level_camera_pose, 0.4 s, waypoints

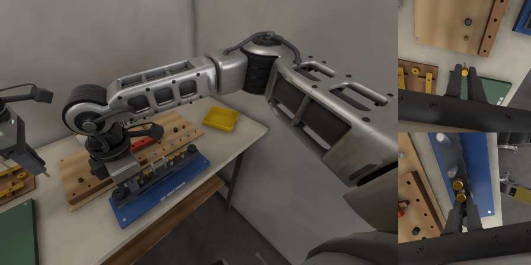R -159 338 196, 0 100 0, 65 0 -76, 9. L -349 277 203, 0 100 0, 65 0 -76, 11. Base. Camera 386, 0 67 75, 100 0 0
R460585299500600500565500424009 L413569301500600500565500424011 B500500500

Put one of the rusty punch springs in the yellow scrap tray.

R460578299500600500565500424000 L413569301500600500565500424000
